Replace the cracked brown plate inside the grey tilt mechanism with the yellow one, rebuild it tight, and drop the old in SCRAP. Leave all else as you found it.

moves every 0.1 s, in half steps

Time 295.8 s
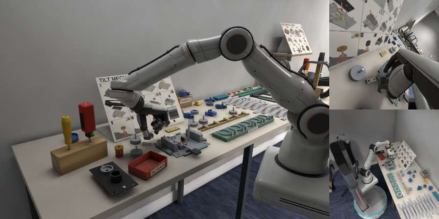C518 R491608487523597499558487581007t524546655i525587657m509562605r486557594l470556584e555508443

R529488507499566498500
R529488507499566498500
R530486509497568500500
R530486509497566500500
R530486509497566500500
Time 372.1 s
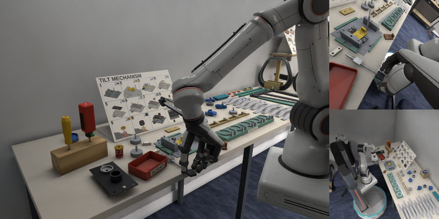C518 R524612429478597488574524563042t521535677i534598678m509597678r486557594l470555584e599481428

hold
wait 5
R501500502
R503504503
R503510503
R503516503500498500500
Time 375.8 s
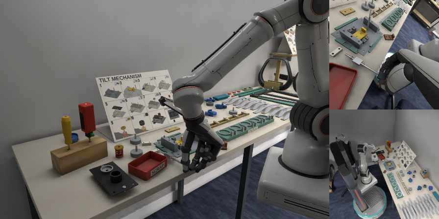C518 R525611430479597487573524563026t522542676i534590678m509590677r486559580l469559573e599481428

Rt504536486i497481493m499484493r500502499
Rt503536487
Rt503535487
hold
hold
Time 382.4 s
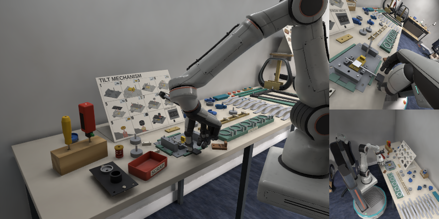C518 R533607462494600507576500565042t521535677i533598678m509597678r486557594l469556584e597482432

Rt500471503i495532503m498470468
Rt501460500i491541499m499467445
Rt501463497i491533495m500482443
Rt501477495i497519495m501496467
Ri497507498m501500483
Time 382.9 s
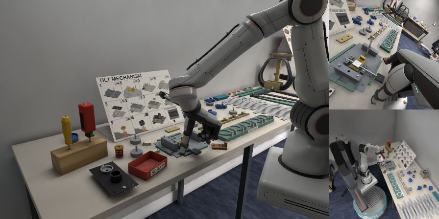C518 R533607462494600507576500565097t522488676i524647677m508564613r486557594l469556584e597482432

Rm501498493
hold
R503498500t500508501i499495501
R503494500499504498500t499514502i499489502
R501490502499508498500t500517501i500484501
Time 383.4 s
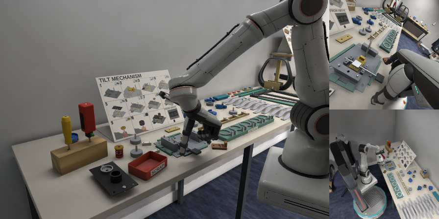C518 R533606462494600506576500565088t522492676i521642678m509562606r486557594l469556584e597482432

R500486503499512498500t500514500i500487500
R497482503497518497500t500512500i500490500
R493482501497522497500t500512500i500489500
R486486501497522497500t500514500i500488500
R481494502496524495500t500512497i500489500
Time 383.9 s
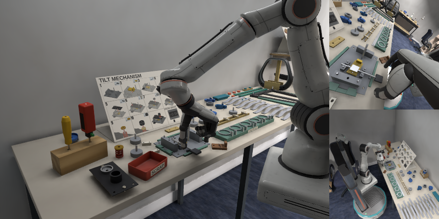C518 R531602462498600505586499551056t521514677i522620678m509562606r486557594l469556584e593483434

R477500503496524495500t500509494i500488492
R474502503496522498500t500508487i500488486
R474502503496522498500t501508485i502488480
R474504503496524498500t500503492i502490486
R473504504496524498500t501506491i502490493
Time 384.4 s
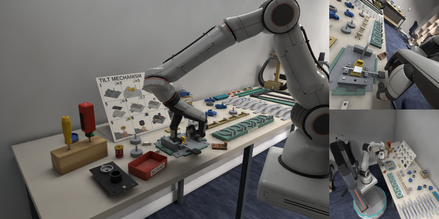C518 R524603462502600502595497530031t522529661i523600658m509562606r486557594l469556584e581489437

R474502503496524498500t502510494i501490499
R474502503496524498500t502512495i501490500
R474504506496524498500t501508498i500495500
R474504503494522499500i500496500
R474502503494522499500i500498500
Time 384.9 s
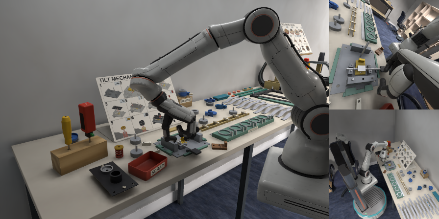C518 R516604462505600497600495507013t524541655i525589657m509562606r486557594l469556584e571496441

R475500504496524501500t500501500
R475502504496524501500t500503500
R474502503494524499500t500501500
R474502503494522499500t501503499i501496498m500500499r500500499l501500499
R475502504496522501500t500501500i500499499m499500500l501500500
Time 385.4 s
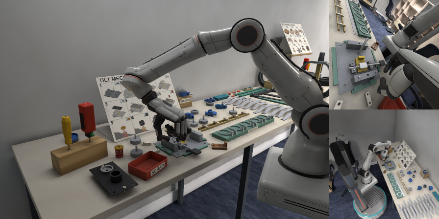C518 R508604463505600492599493485009t524544654i525587657m509562605r486557594l469556584e564503447

R477502503496524501500t500502500i500498499m500500499
R476502502496524501500t501506498i501495498m500500497r500501497l500500498
R475502504494524502500t500501500i500501500m500500501r500501500l500500501
R475502504494524502500t500500501i500502501r500500501
R477502503494524502500
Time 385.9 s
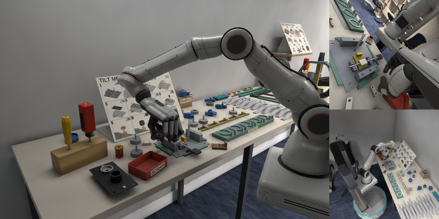C518 R501605463503599486593492463005t525547654i526586656m509561605r486557593l470556584e559509452

R476502502496524501500
R476502502494524502500
R475502504495524504500
R477502506495522504500
R478502502495522504500
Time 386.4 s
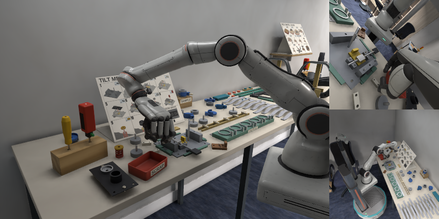C518 R493606464499598482582490444006t525547655i526587656m509561606r486557594l470556585e556515457

R481506502495524504500
R486510501495524504500
R491516502495524504500
R497522503495522504500
R501522502495516504500
